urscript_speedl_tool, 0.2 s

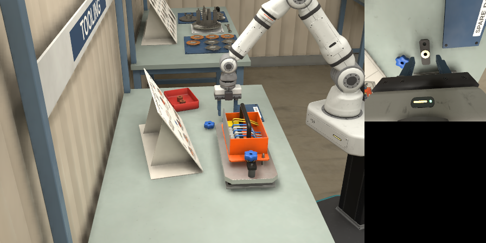R 169 845 1661, 0 100 0, 100 0 3, 56. Camera 905, -1 47 88, 100 3 0

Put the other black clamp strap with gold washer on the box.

speedl(in_tool([0.001, -0.001, 0.076, 0.00, 0.00, 0.00]), a=5)
rq_move(149)
